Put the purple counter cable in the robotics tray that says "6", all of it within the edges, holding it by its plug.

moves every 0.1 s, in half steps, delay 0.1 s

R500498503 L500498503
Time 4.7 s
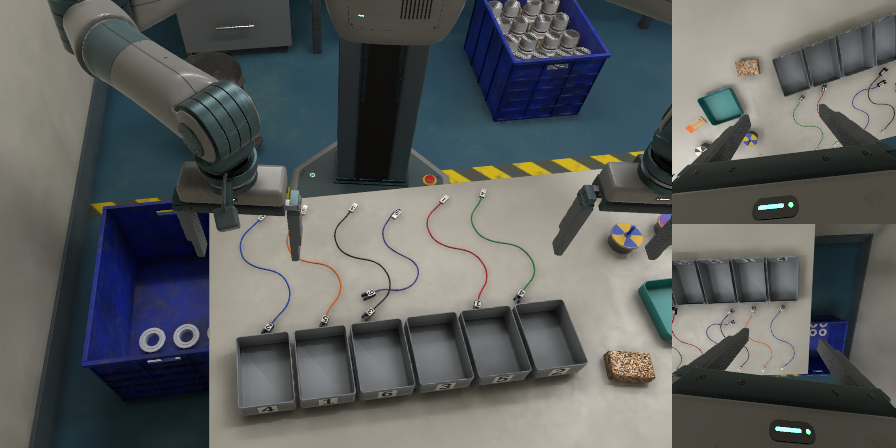C556 R471670355500600500400500505128e417615421 L604671357500600500400500505128e659616421

R504500505
R510504513500502500500
R525512524500506500500
R539520538500512500484
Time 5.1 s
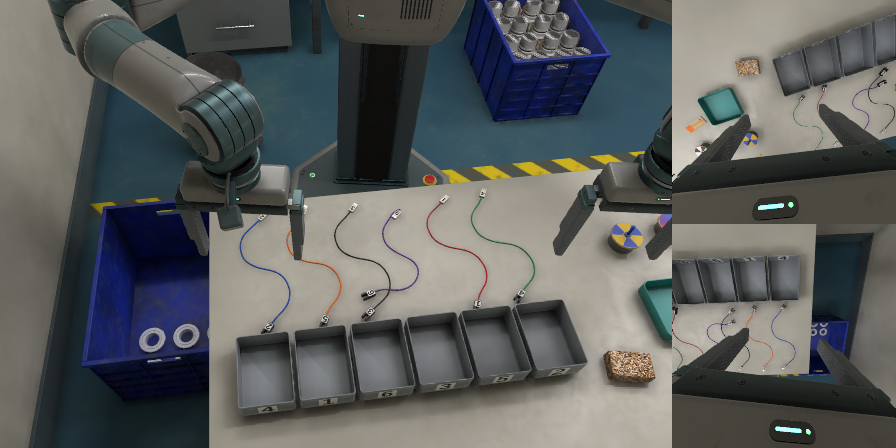C556 R472671357500600500400500506128e417615421 L604671357500600500400500505128e659616421

R558528552500516500500
R573534566500518500483
R583540573500520500500
R587542577501522498484
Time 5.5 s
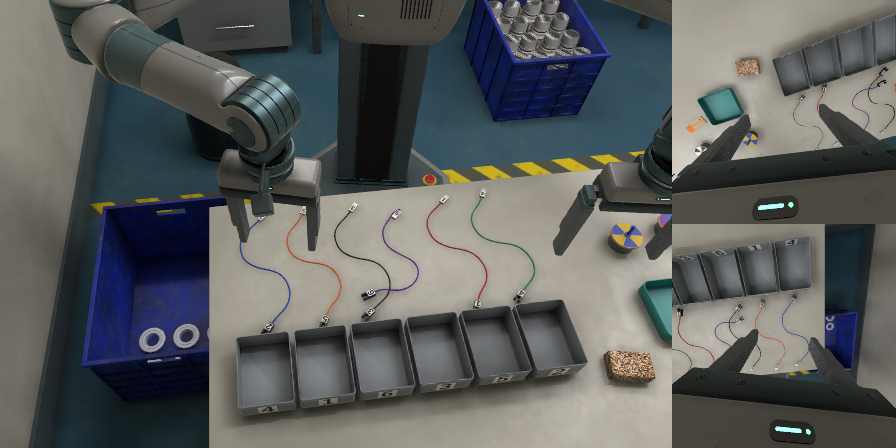C556 R483677366499600500401500515095e417617420 L604671357500600500400500505128e659616421

R586544578501522498500
R588544580501522498484
R588544580501522498500e537512478
R589542578501522498484
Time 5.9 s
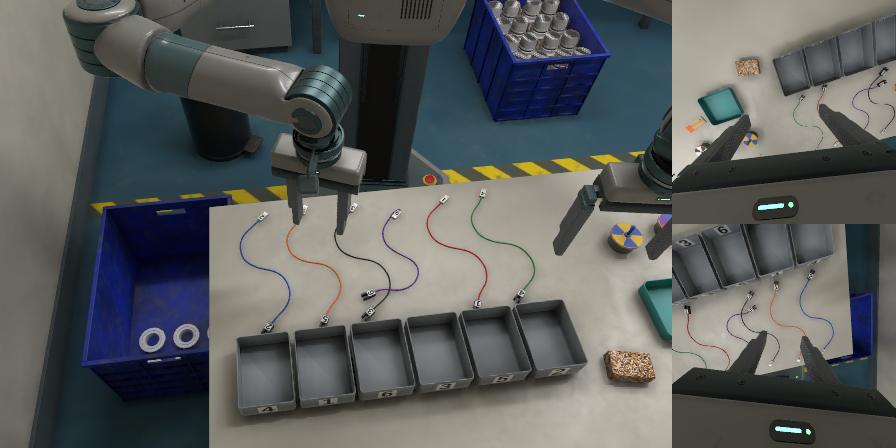C556 R498685379499600500404500529063e421620417 L604671357500600500400500505128e659616421

R586542578501524498500
R586544578501524498483
R586548576501522498500
R584554574500522500484
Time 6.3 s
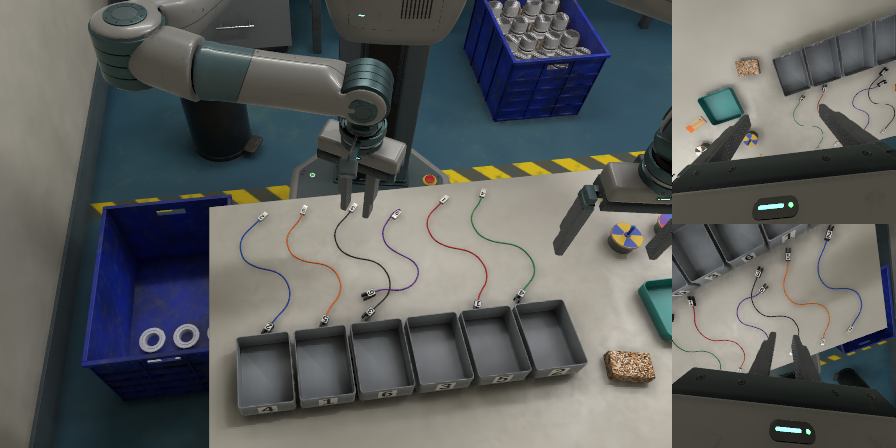C556 R512692391500600500409500541030e430622412 L604671357500600500400500505128e659616421

R579562571500522500500
R573572566500522497500
R557578554500520497500
R541578539500518497500
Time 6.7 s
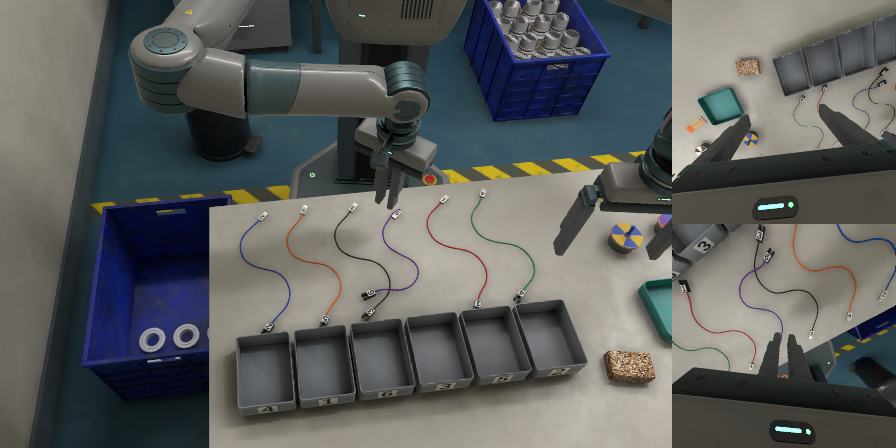C556 R528705404499600500416500555014e443628407 L604672357500600500400500505128e659616421

R522566524500514500500
R510548513500510500500
R502528507
hold
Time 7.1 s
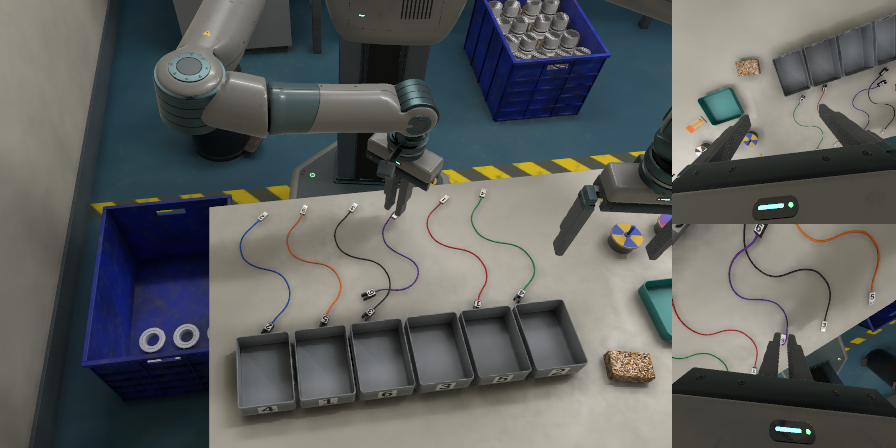C556 R533716408499600500421499561014e449636406 L604671357500600500400500505128e659616421

hold
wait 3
R496498502
R496496502
hold
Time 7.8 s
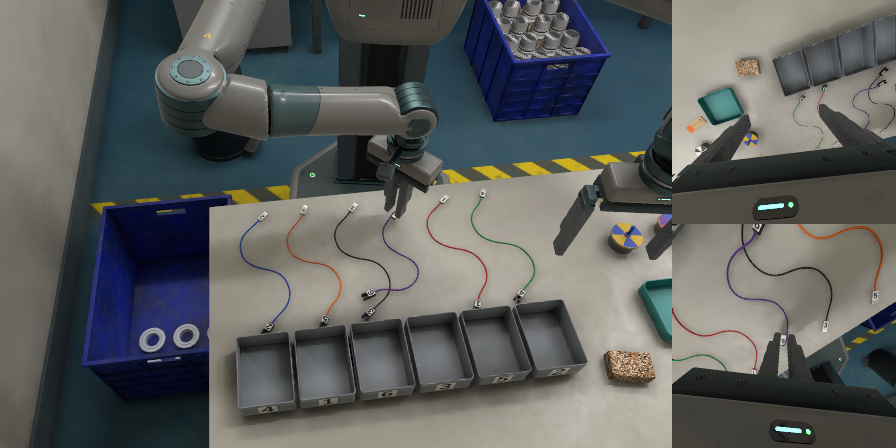C556 R533717408500600500421500562014e449637406 L604671357500600500400500505128e659616421

hold
hold
R499506502
R499514502
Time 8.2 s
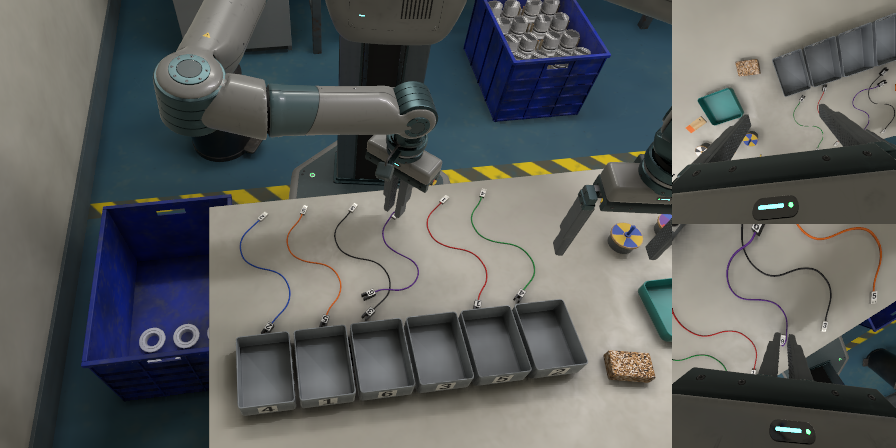C556 R532717408500600500421500562014e449637406 L604671357500600500400500505128e659616421

R497522500500502500500
R497526500
R498524499
R499520502
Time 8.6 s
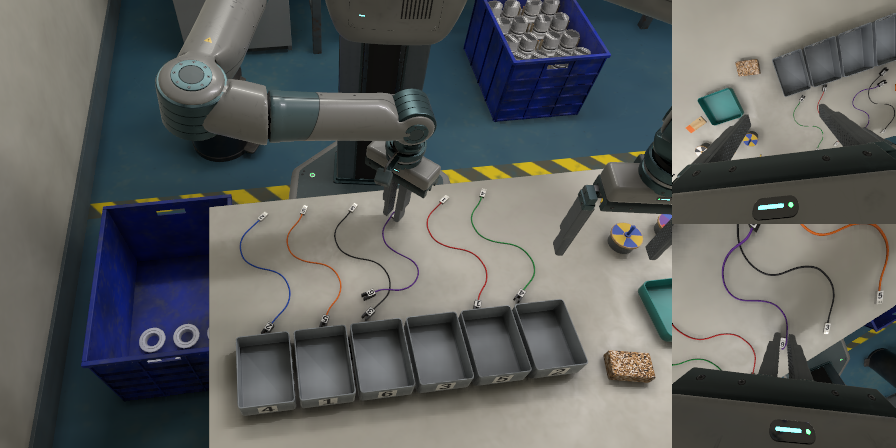C556 R532721408500600500422500562014e449640406 L604671357500600500400500505128e659616421

R499514502e500506500
R499510502e500504500
Re500502500
hold
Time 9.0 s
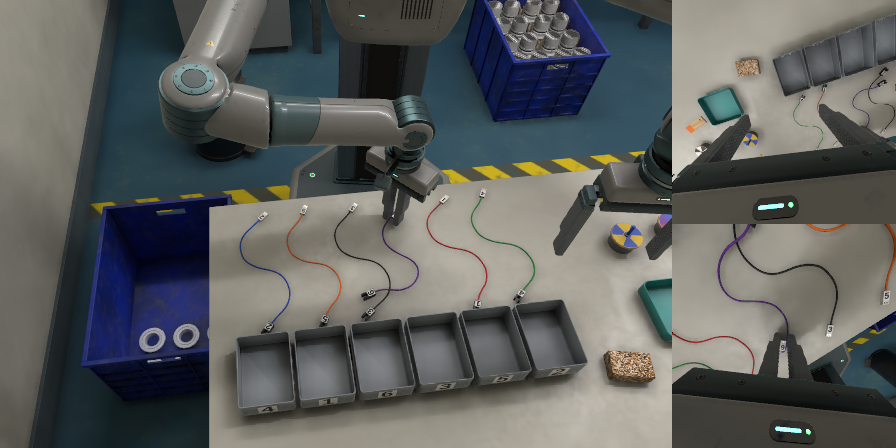C556 R532723408499600500422500562014e449641406 L604672357500600500400500505128e659616421

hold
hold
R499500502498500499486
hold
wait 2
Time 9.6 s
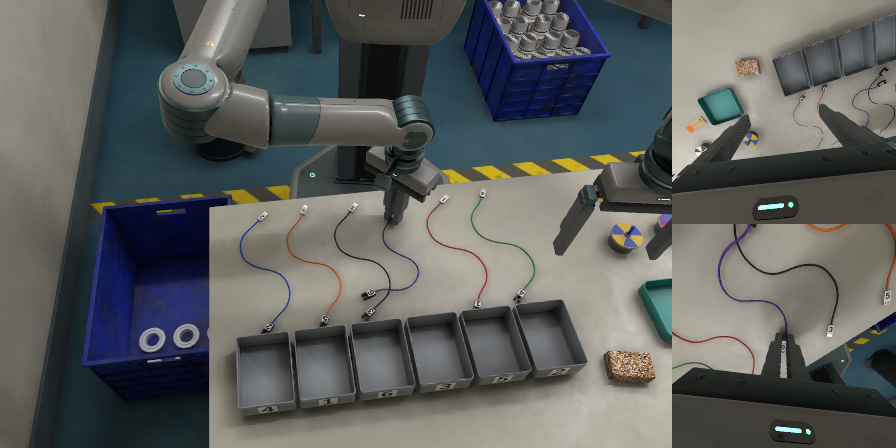C556 R532724408500600500422500562009e449641406 L604671357500600500400500505128e659616421

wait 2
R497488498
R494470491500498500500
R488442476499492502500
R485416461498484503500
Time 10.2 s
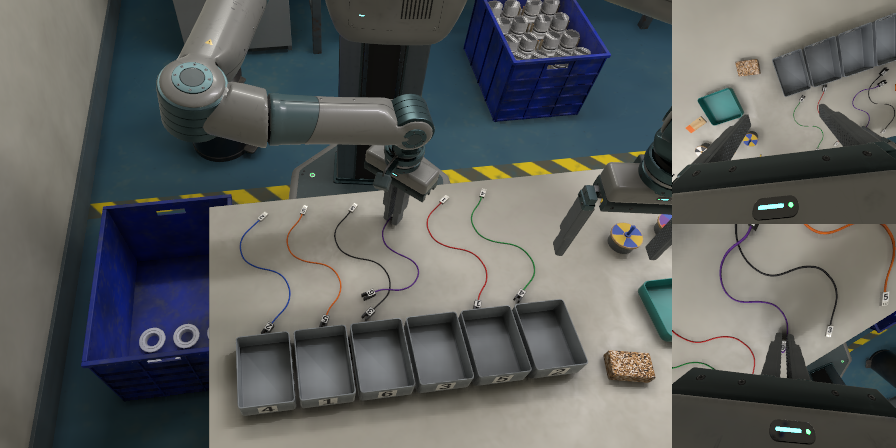C556 R532722407500600499422500562009e448640406 L604672357500600500400500505128e659616421

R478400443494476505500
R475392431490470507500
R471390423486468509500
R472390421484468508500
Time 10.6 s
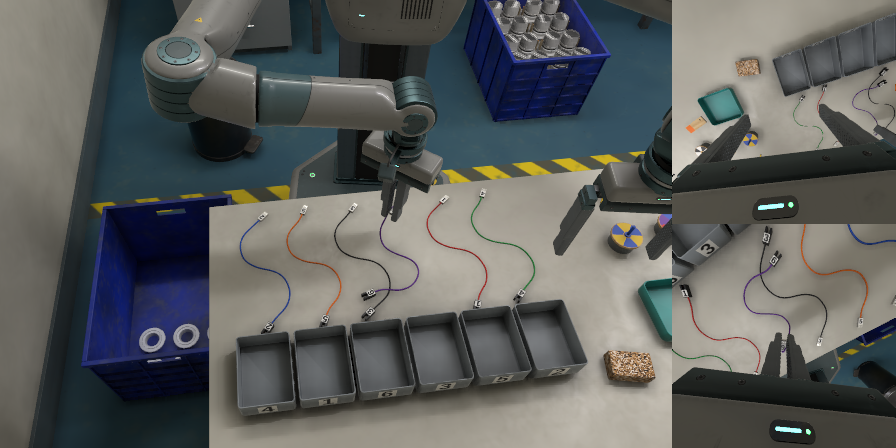C556 R529706398498600496414500551010e446629406 L604671357500600500400500505128e659616421

R471390420482468507500e487424513
R471390420482468507500
R471388420482468507500
R471390420481468505500
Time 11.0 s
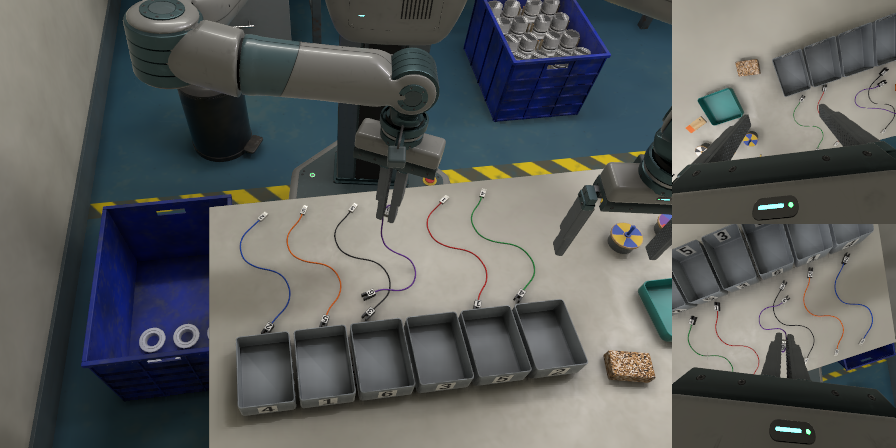C556 R525689385495599487406500535009e444615408 L604672357500600500400500505128e659616421

R472390421479468504500
R473390424480468503500
R475390433480468503500
R480390444482468501500
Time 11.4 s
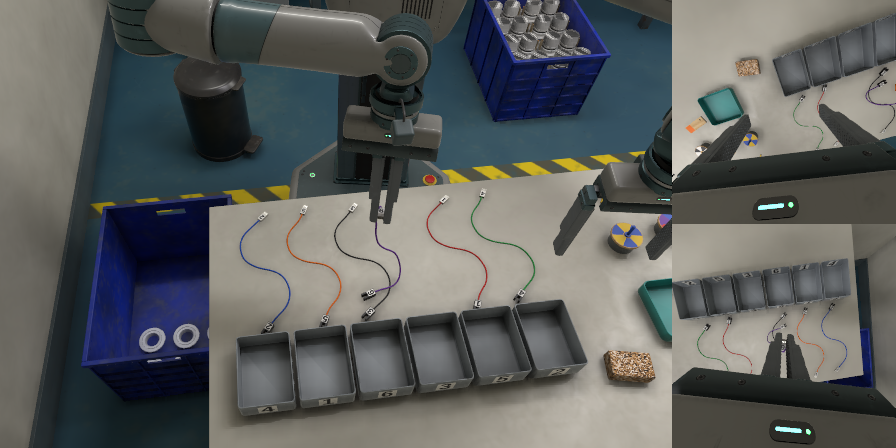C556 R519667369497596474401500513009e440605412 L604671357500600500400500505128e659616421

R488390460480470500500
R495390471480472500500
R499394474483478499500
R505400474486484499500
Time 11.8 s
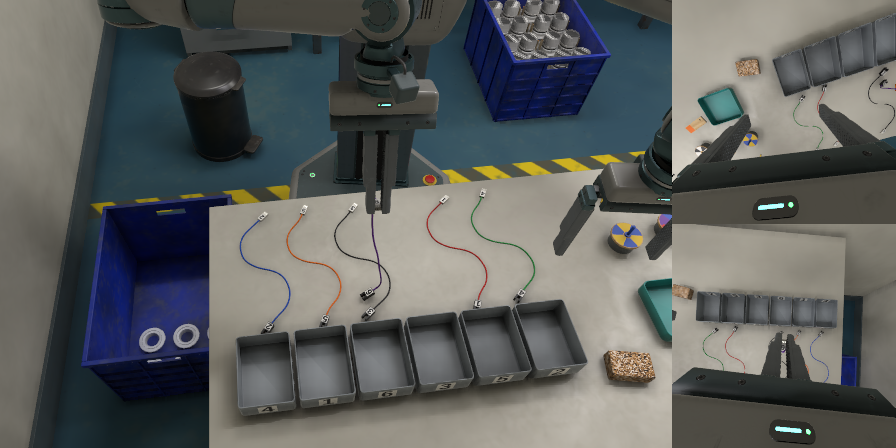C556 R517650361502593464400500496009e437598416 L604671357500600500400500505128e659616421

R507412468
R508426463
R506440459497500500500
R506452459
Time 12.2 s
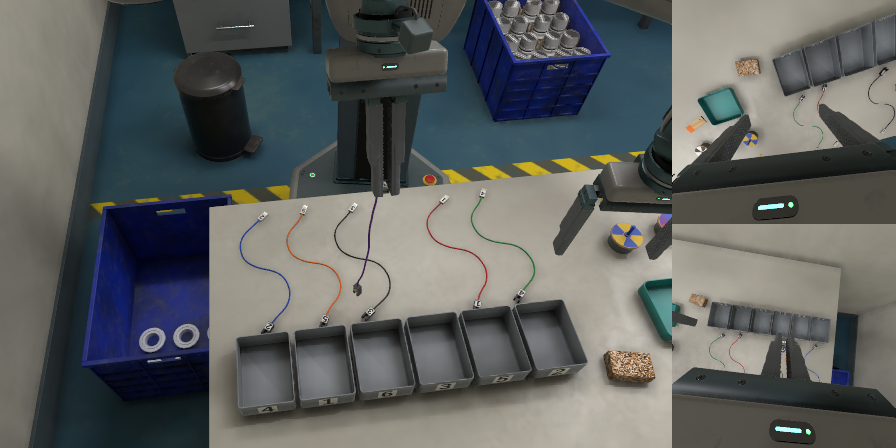C556 R518632354506590458401500487009e439591417 L604671357500600500400500505128e659616421

R506466459
R503478460
R504488458
R504494458
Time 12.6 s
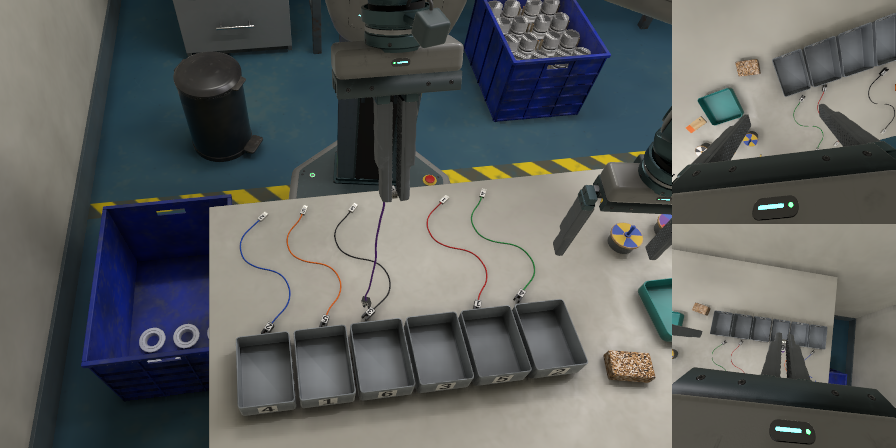C556 R520625346505590458401500487009e446589416 L604671357500600500400500505128e659616421

R507498455
R507498455
R505498464
R503498477
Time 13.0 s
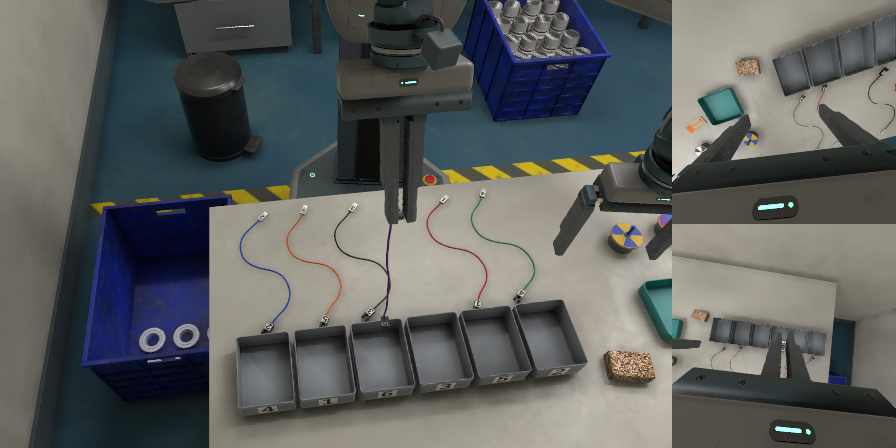C556 R521625338505590458401500487009e451590414 L604671357500600500400500505128e659616421

R499498489
hold
hold
hold
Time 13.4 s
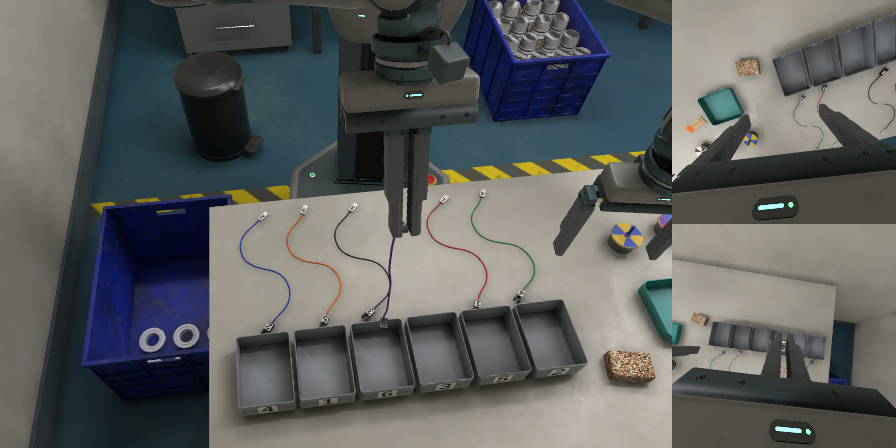C556 R522625335505590457401500487009e454590414 L604671357500600500400500505128e659616421

hold
hold
hold
hold
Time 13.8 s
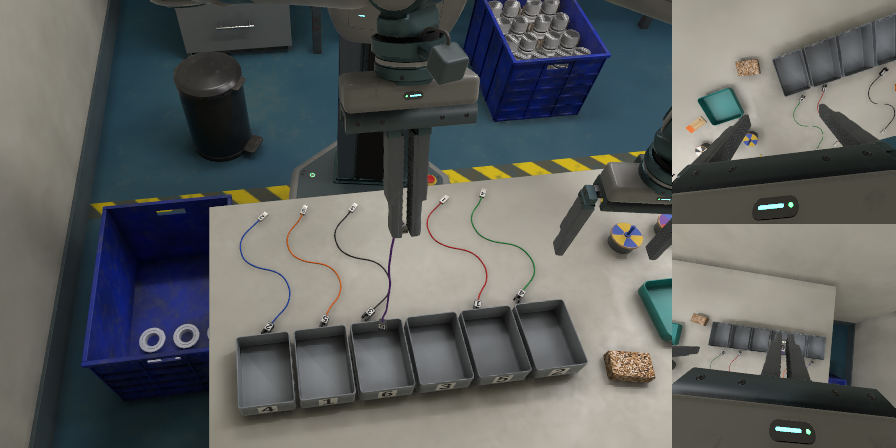C556 R521625334505590457401500487009e454590414 L604671357500600500400500505128e659616421

hold
hold
hold
hold
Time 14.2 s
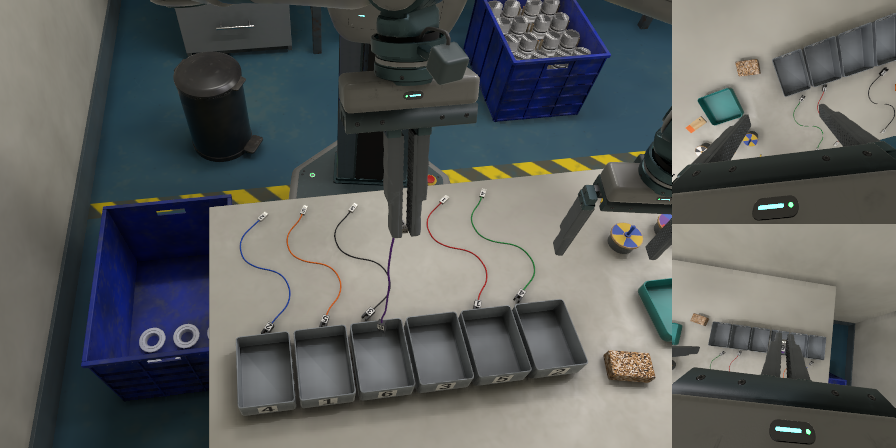C556 R521625334505590457401500487009e454590414 L604671357500600500400500505128e659616421

hold
hold
R493518515
R487540523e470516500
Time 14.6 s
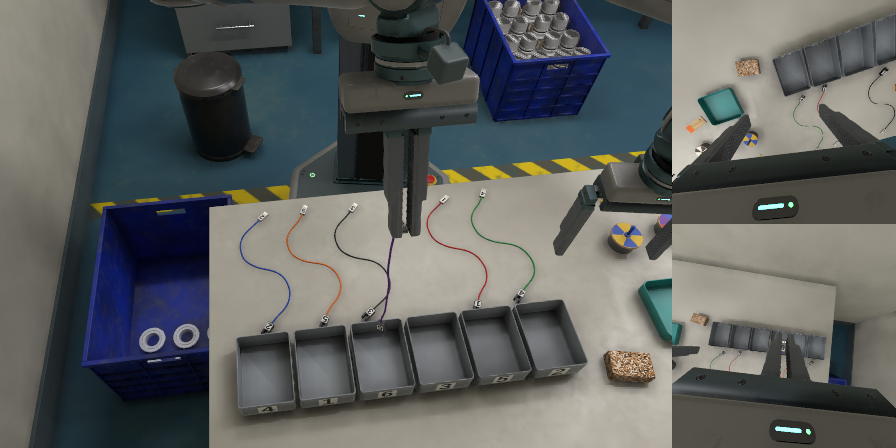C556 R521625334505590457401500487009e454590414 L604671357500600500400500505128e659616421

R479566527
R477576520
R486576495
R498564466
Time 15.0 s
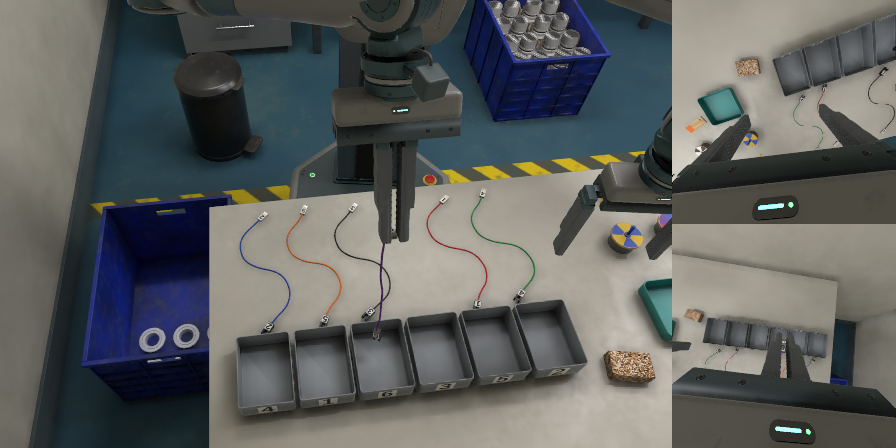C556 R519634338505590456401500488009e447594414 L604671357500600500400500505128e659616421

R510544434 L499498502
R514528415
R512516409
R506512414
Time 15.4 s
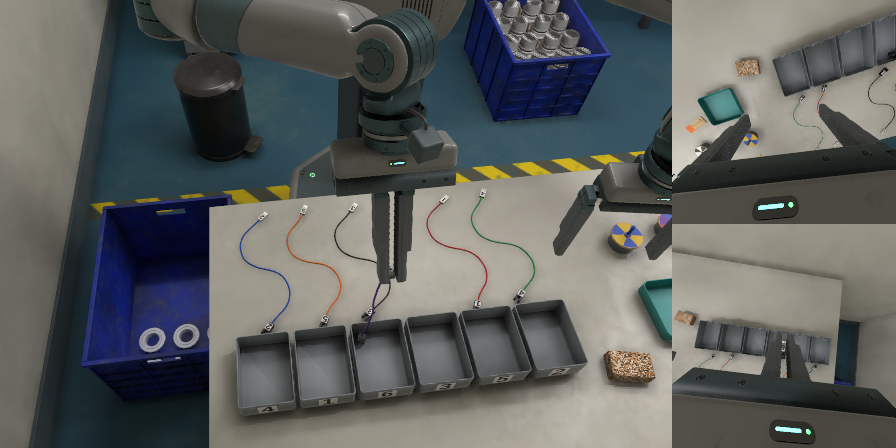C556 R520644328505591458401500487009e452600410 L604671357500600500400500505128e659616421

R501512436
R499514462
R502522501
R504530538
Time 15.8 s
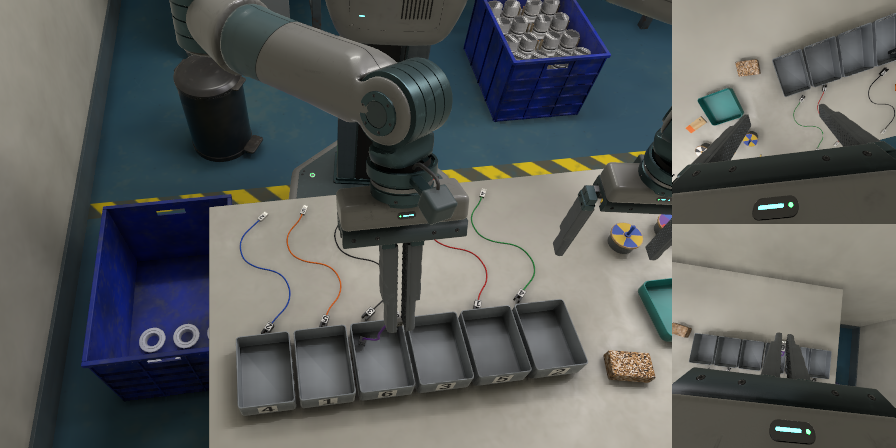C556 R521647315505590458401500487009e462603408 L604672357500600500400500505128e659616421

R504540571
R499548590
R490558596
R482566592
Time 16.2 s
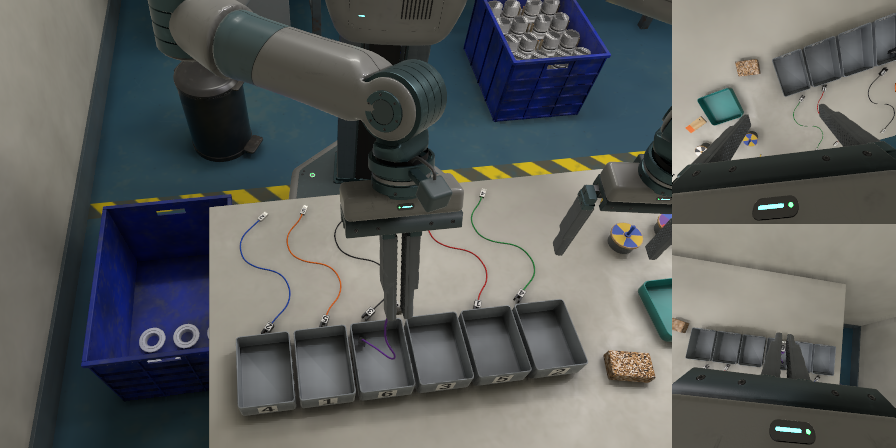C556 R522653322505590456401499488009e453606408 L604671357500600500400500505128e659616421

R475572579
R476578565
R484582551506500499500
R495588536510500500500
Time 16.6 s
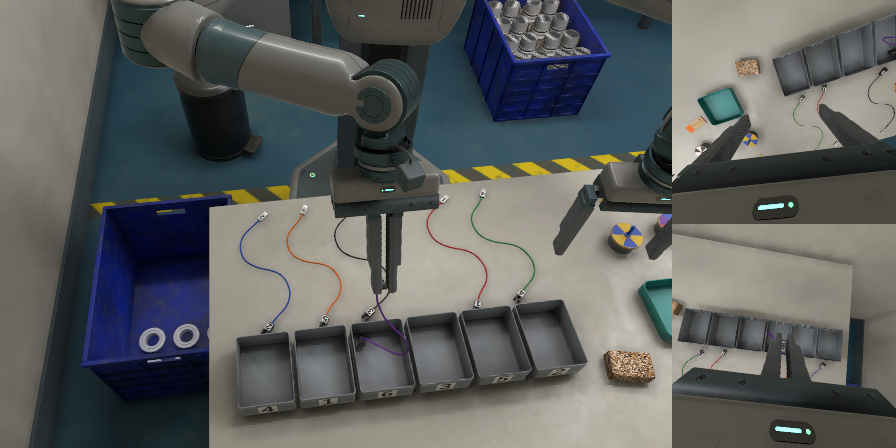C556 R519666339505590456401500487009e441611410 L604671357500600500400500505128e659616421

R507588520514500501500
R518588506518500503500
R524584491518500503500
R527584478516500502500
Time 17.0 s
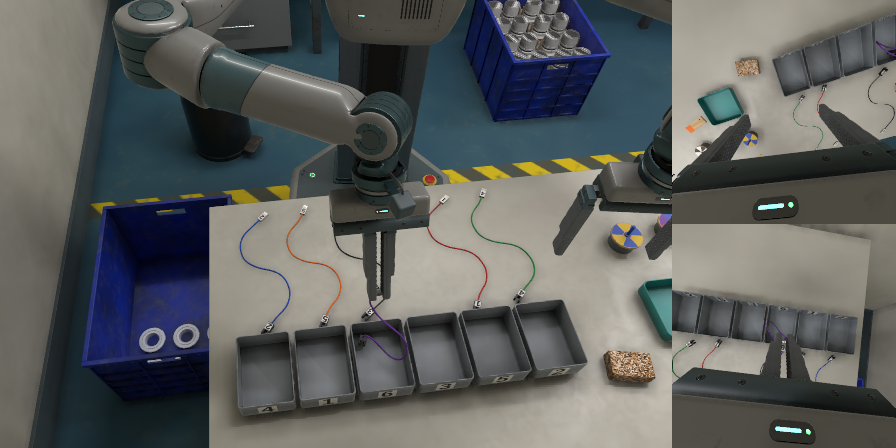C556 R519680343505592462401500487009e441619409 L604671357500600500400500505128e659616421

R521582466516500502500
R514582458514500501500
R501584456516500502500
R490586457516500502500
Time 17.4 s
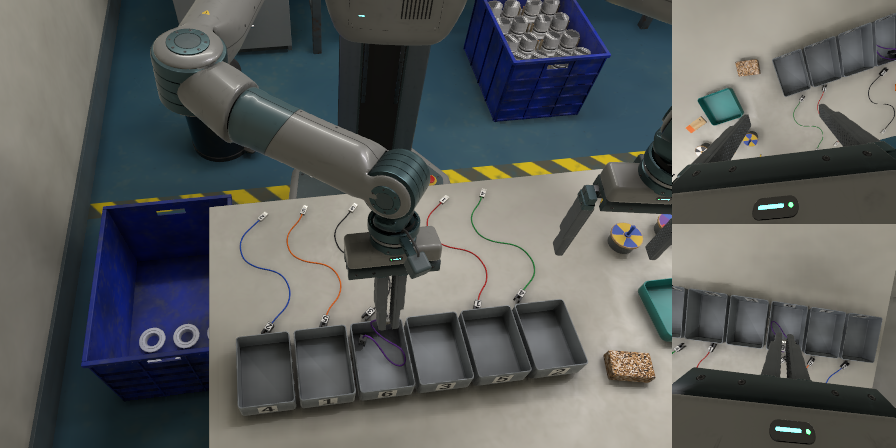C556 R524698337503597474401500487009e452628405 L604671357500600500400500505128e659616421

R482584461516500502500
R481578465514500501500
R492566471512500501500
R501550476509500502500
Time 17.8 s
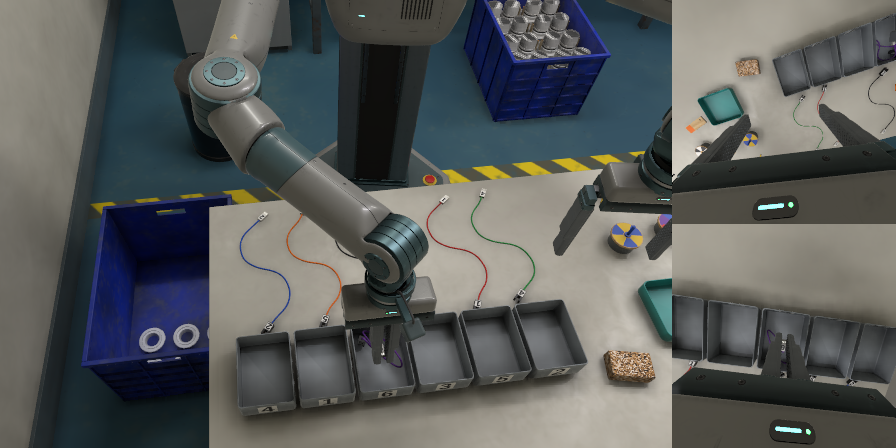C556 R522713330502599485401500487009e463638403 L604671357500600500400500505128e659616421

R509532484
R510520490502500501500
R505508496
hold
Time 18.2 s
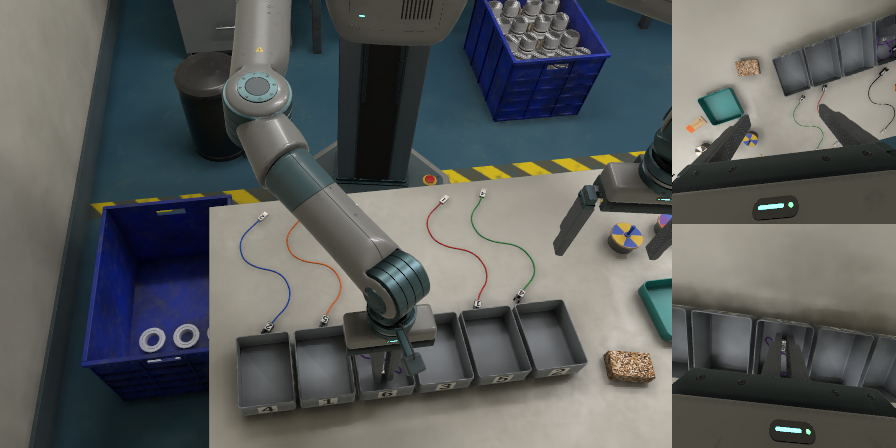C556 R523721326501599490401500487009e474643403 L604671357500600500400500505128e659616421

R499498502500500500500
hold
hold
hold
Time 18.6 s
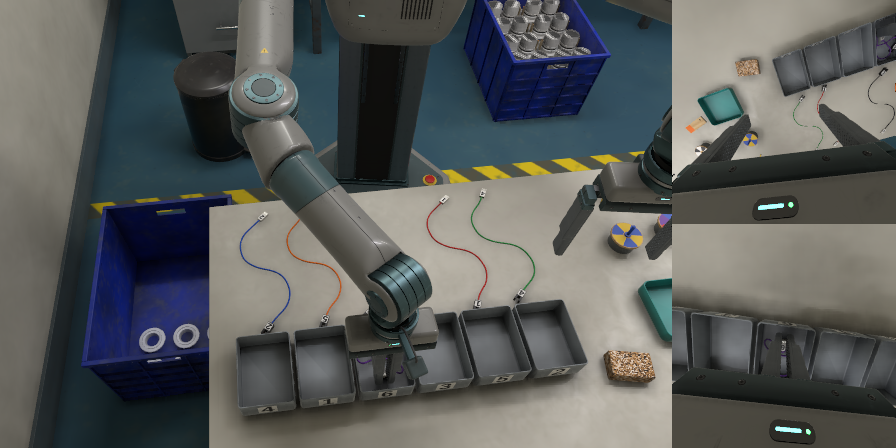C556 R523721325501599490401500487009e475643403 L604671357500600500400500505128e659616421

hold
hold
R498498503500500500513
hold
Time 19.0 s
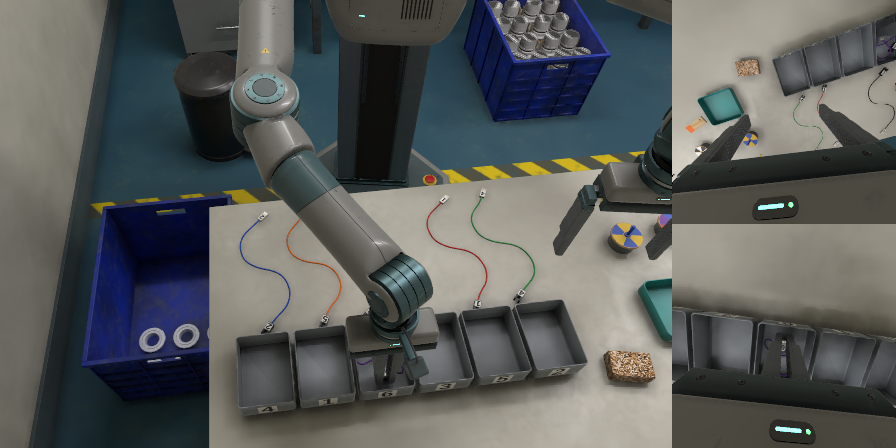C556 R524721325501599490401500487009e475643403 L604671357500600500400500505128e659616421

hold
hold
R499494504
R498484506
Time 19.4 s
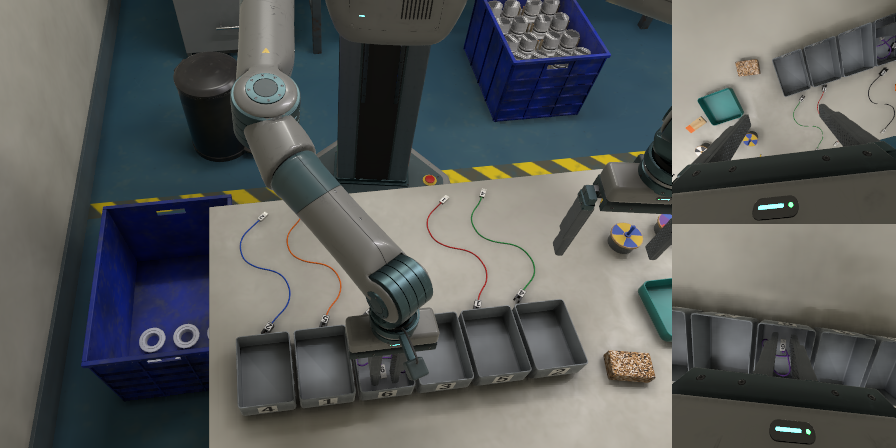C556 R523721325501599490401500487022e476643403 L604671357500600500400500505128e659616421

R498470506
R496442509
R496414512
R494392521
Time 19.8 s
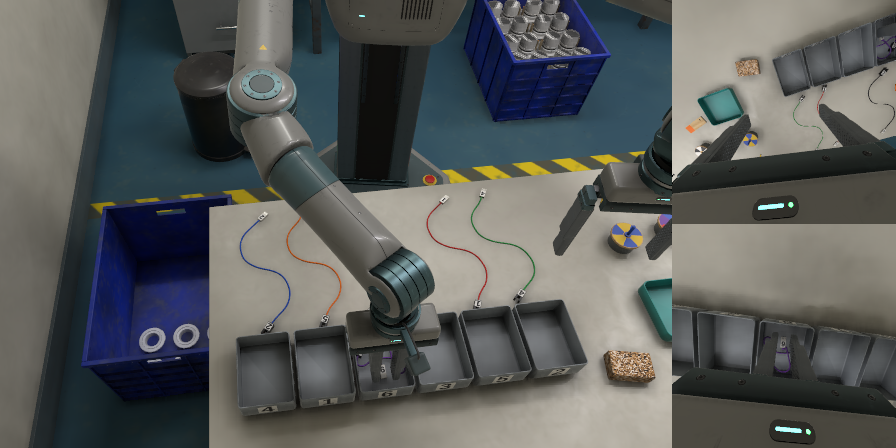C556 R524717326501599490401500487022e474640403 L604671357500600500400500505128e659616421

R497382530
R492386540
R493396542
R492422537
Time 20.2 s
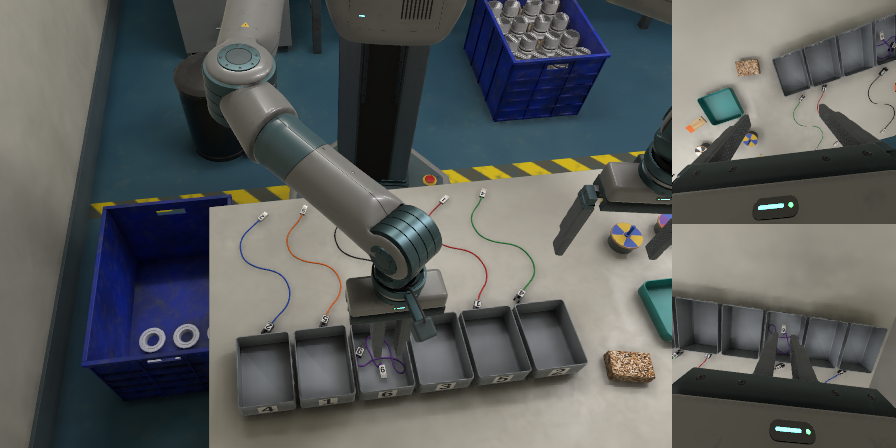C556 R523697330501599489401500487022e467629403 L604671357500600500400500505128e659616421

R497448528
R495474516
R498488509
hold
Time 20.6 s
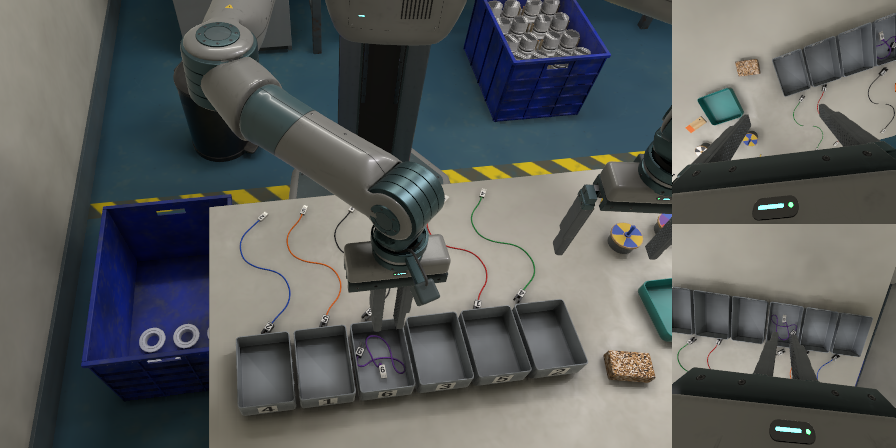C556 R522687335501599489401500487022e462623404 L604671357500600500400500505128e659616421

hold
hold
hold
hold
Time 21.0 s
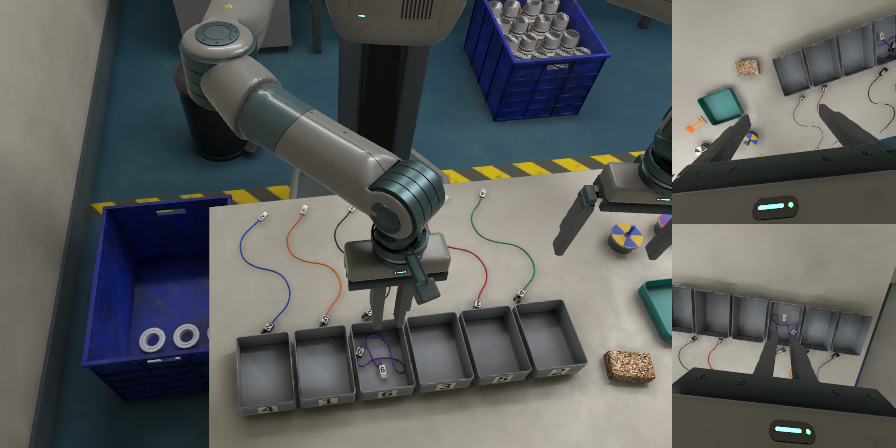C556 R522686335501599490401500487022e462622404 L604671357500600500400500505128e659616421

hold
hold
hold
hold
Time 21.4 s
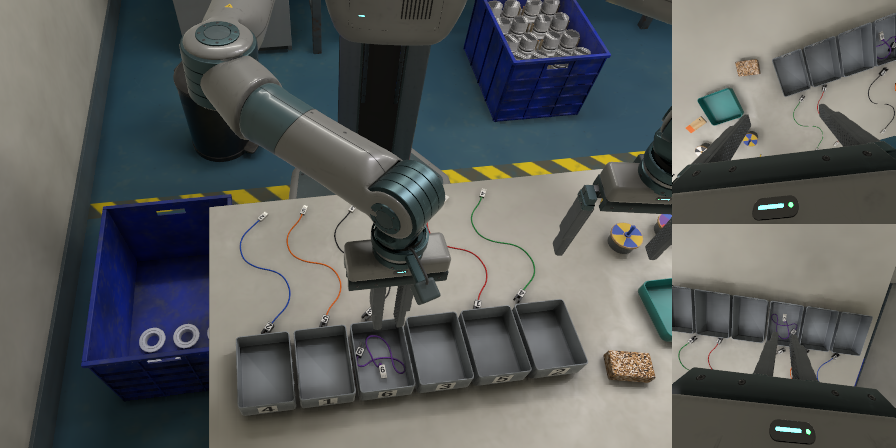C556 R522686335501599490401500487022e462622404 L604671357500600500400500505128e659616421

done
